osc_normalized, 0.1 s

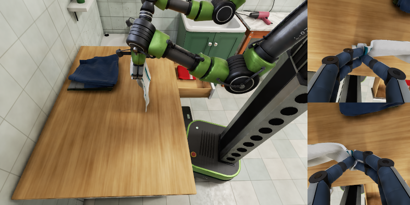R 644 20 1093, 21 7 -98, 27 -96 -1, 0, tips 0 -16 144, 12 -2 145, -12 -1 144. L 582 221 1094, 10 3 -99, 34 -94 0, 0, tips 0 13 144, 12 0 145, -12 -1 146. Base. Camera 380 705 1564, 15 -60 -78, -96 -28 3

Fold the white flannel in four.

[0.002, 0.001, 0.033, 0.002, -0.005, 0.006, 1.00, 0.000, 0.000, 0.000, 0.000, 0.000, 0.000, 0.000, 0.000, 0.000, 0.000, 0.000, 0.034, 0.000, 0.000, 0.000, 1.00, 0.000, 0.000, 0.000, 0.000, 0.000, 0.000, 0.000, 0.000, 0.000, 0.000, 0.000, 0.000]
